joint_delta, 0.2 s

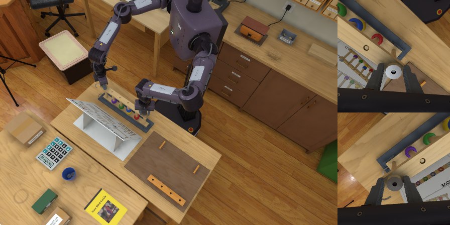R joints 84 1 -106 47 -74 6 137, 584 -29 1024, 0 0 -100, -1 100 0, 37. L joints 102 52 -128 113 -61 -4 -146, 409 246 1025, 0 0 -100, -92 40 0, 37. Torso joints 921. Base. Camera 641 887 2326, -25 -40 -88, -92 38 9

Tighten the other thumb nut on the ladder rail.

R517493459509519536301500 L475511533496482492709500 B500500500
